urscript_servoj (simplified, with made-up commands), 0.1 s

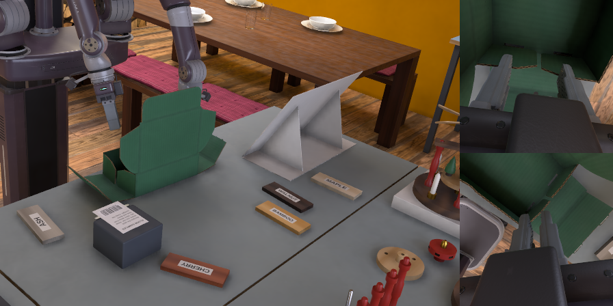R joints -16 10 43 103 -30 3 -7, 441 -83 167, 35 7 -93, 75 -62 23, 13. L joints -6 47 22 82 6 30 -91, 499 128 79, 0 -6 -100, -100 3 0, 58. Torso joints 782. Base. Camera 1610 -957 845, -58 68 -45, 72 69 12
right: servoj([-0.2867, 0.1687, 0.7566, 1.8002, -0.5164, 0.0590, -0.1204])
right: rq_move(219)
left: servoj([-0.1112, 0.8184, 0.3768, 1.4245, 0.1111, 0.5183, -1.5836])
left: rq_move(98)
set_torso([0.782])
set_base([0.000, 0.000, 0.0000])

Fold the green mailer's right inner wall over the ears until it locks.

right: servoj([-0.1707, -0.0619, 1.1417, 1.5871, -0.5989, 0.0238, 0.0525])
right: rq_move(230)
left: servoj([-0.1119, 0.8400, 0.3740, 1.4066, 0.1149, 0.5250, -1.5883])
left: rq_move(97)
